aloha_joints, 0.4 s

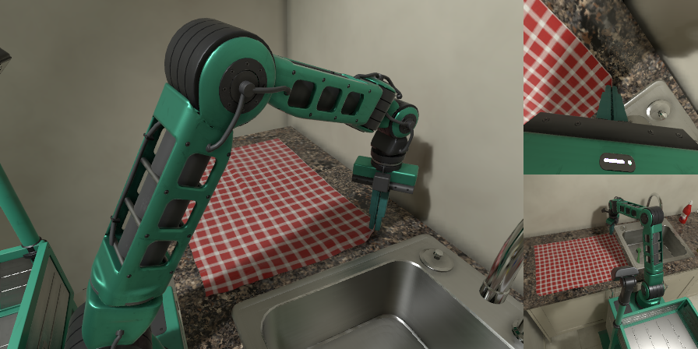R joints 2 25 17 93 15 61 -40, 858 25 937, 0 0 -100, 64 -77 0, 2. Camera 396 -430 1444, 30 81 -51, 92 -38 -5
[0.040, 0.433, 0.295, 1.623, 0.260, 1.072, -0.702, 0.02]

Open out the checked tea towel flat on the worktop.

[0.039, 0.439, 0.292, 1.619, 0.260, 1.066, -0.705, 0.00]
